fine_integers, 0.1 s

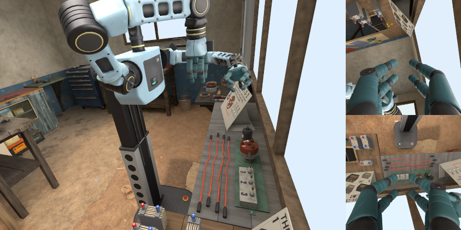R 362 -208 537, -2 13 -99, 2 99 13, 22, tips 19 -19 131, 19 19 131, -19 19 131, -19 -19 131. L 495 -88 470, 2 -98 -21, 97 -4 26, 22, tips 19 19 131, 19 -19 131, -19 -19 131, -19 19 131. Base. Camera 487 -822 708, -33 83 -44, 94 31 -11
36201,-20837,53745,-361,-31156,-2040,2182,1858,-1915,13105,1857,1887,13119,-1857,1913,13119,-1857,-1895,13118,49495,-8849,47007,14827,11555,-9115,2234,1857,1910,13125,1857,-1944,13102,-1857,-1943,13131,-1857,1935,13124,0,0,0

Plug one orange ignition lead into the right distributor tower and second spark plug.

36918,-20618,53483,-472,-31051,-2053,2129,1858,-1862,13113,1857,1877,13124,-1857,1904,13124,-1857,-1886,13123,55674,-4712,46359,4802,15822,-12188,2210,1857,1893,13072,1857,-1925,13135,-1857,-1901,13164,-1857,1917,13159,-51,-45,60
